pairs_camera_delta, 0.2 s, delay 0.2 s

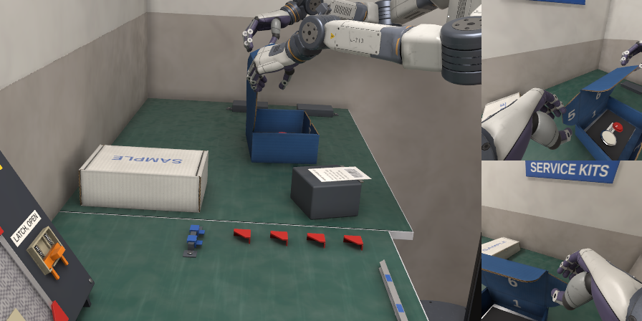R 52 -325 1740, -26 94 -23, -95 -29 -8, 31, tips 15 24 124, 21 70 125, 4 70 125, -13 70 122, -27 73 109. L 75 -184 1420, 2 59 81, 95 25 -21, 31, tips 15 -24 124, 21 -70 125, 4 -70 125, -13 -71 121, -27 -73 110. Camera 520, 5 -94 -33

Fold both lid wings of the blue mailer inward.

R: position x=-26 y=+8 z=+43 rotation rx=-9.2 ry=-1.1 rz=-15.3 grip=+1 thumb thumb_x=-1 thumb_y=-1 thumb_z=+0 index index_x=+0 index_y=+0 index_z=+1 ring ring_x=+0 ring_y=+1 ring_z=+0 little little_x=+0 little_y=+0 little_z=+0 | L: position x=-28 y=-9 z=+7 rotation rx=+8.2 ry=-15.1 rz=-12.9 grip=+1 thumb thumb_x=+0 thumb_y=+0 thumb_z=+0 middle middle_x=+0 middle_y=+0 middle_z=+0 ring ring_x=+0 ring_y=+0 ring_z=+0 little little_x=+0 little_y=+0 little_z=+0
